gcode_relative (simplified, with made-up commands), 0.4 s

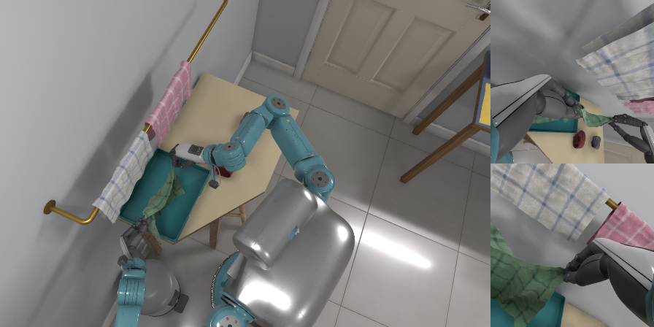R 489 -56 1095, 33 24 -91, 92 14 37, 0, tips 14 40 125, 22 50 125, 5 52 125. L 448 143 1090, 13 -99 -6, -79 -14 60, 0, tips 13 -41 126, 22 -49 125, 4 -49 126. Base. Camera 122 270 2213, 16 -38 -91, -82 -57 10

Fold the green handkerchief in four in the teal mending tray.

T2 G91 G1 X0.5 Y-0.2 Z1.7 A18.9 B-11.7 C-6.3 S0.0
